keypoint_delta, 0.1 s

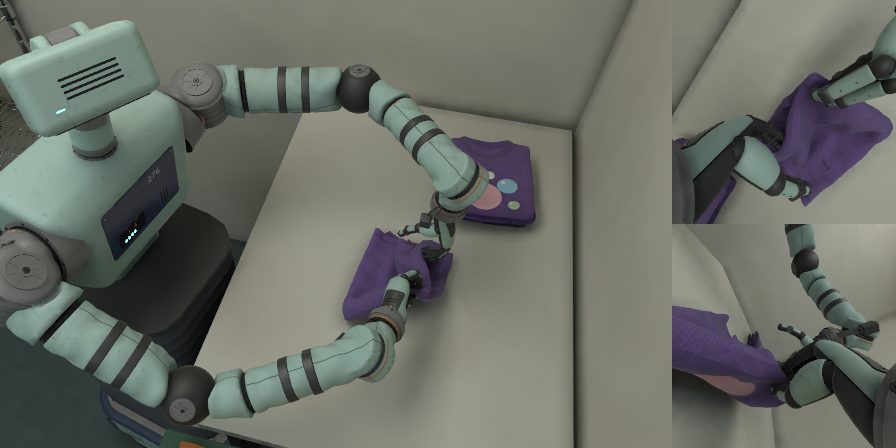R 145 915 555, 53 73 43, 14 -57 81, 6, tips 14 33 103, 17 51 104, 4 53 104. L 154 899 656, -66 71 24, -67 -71 24, 56, tips 13 -5 105, 18 -74 105, 3 -74 105. Base. Camera 1018, 0 79 62, 100 0 0

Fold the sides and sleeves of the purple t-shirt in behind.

R500500500501497505499503495t500508497i500494498m500498499 L500504500502503499496496501t500499500i500503500m500501500 B500500500
